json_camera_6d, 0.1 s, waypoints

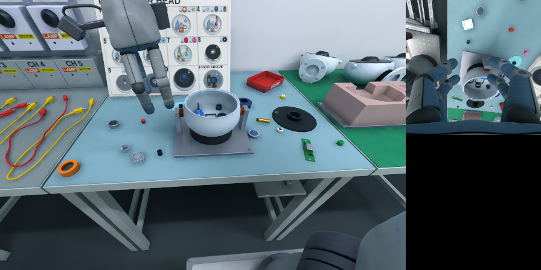R -90 -80 315, 10 70 70, -30 -65 70, 56, tips 18 -36 147, 18 36 147, -18 36 147, -18 -36 147. Base. Head -4 43. Camera 1071, 0 -73 -68
{"arm": {"position": [-0.090, -0.080, 0.315], "rotation": [-0.948, 0.282, -0.145, -0.300, -0.652, 0.696], "gripper": 0.056, "thumb": [0.018, -0.036, 0.147], "index": [0.018, 0.036, 0.147], "middle": [-0.018, 0.036, 0.147], "ring": [-0.018, -0.036, 0.147]}, "base": [0.000, 0.000, 0.000], "head": [-0.068, 0.752]}

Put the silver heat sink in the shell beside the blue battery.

{"arm": {"position": [-0.132, -0.044, 0.320], "rotation": [-0.905, 0.376, -0.199, -0.407, -0.628, 0.663], "gripper": 0.057, "thumb": [0.018, -0.036, 0.147], "index": [0.018, 0.036, 0.147], "middle": [-0.018, 0.036, 0.147], "ring": [-0.018, -0.036, 0.147]}, "base": [0.000, 0.000, 0.000], "head": [-0.070, 0.752]}
